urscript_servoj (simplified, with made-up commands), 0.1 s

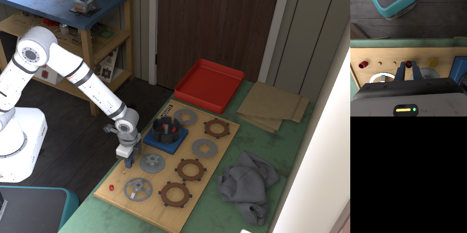R joints 10 30 109 1 41 11, 559 -86 33, 1 1 -100, 37 93 1, 18. Torso joints 392. Base. Camera 683 -1056 1188, 3 73 -68, 100 1 5
servoj([0.1748, 0.5223, 1.9002, 0.0149, 0.7098, 0.1935])
rq_move(213)
set_torso([0.392])
set_base([0.000, 0.000, 0.0000])

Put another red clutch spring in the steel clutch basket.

servoj([0.1749, 0.5229, 1.9008, 0.0149, 0.7089, 0.1932])
rq_move(224)
